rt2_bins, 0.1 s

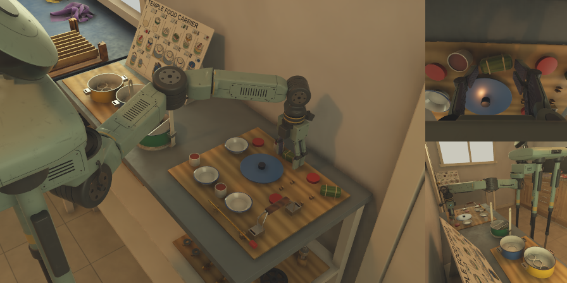R 863 -61 814, 1 0 -100, 2 -100 0, 71. Base. Camera 36 -776 1742, 46 63 -63, 80 -59 0

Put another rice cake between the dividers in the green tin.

0 128 128 128 128 128 128 139 128 128 128
